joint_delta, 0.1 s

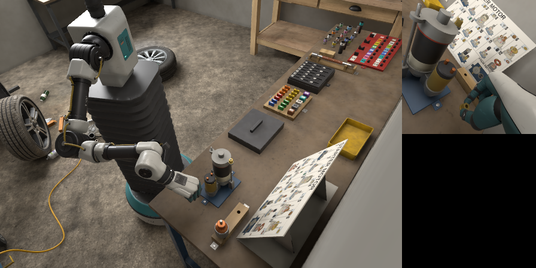R joints -2 56 101 50 -50 10, 473 -476 114, 12 2 -99, 99 3 12, 2, tips 15 35 124, 16 57 125, 7 45 62, -10 43 56, -22 42 51. Torso joints 441. Base. Camera 705 -924 970, -24 64 -73, 96 26 -10

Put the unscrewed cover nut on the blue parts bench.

R504430436421525502498t502513496i503485495m500500500r500500500l500500500 B500500500
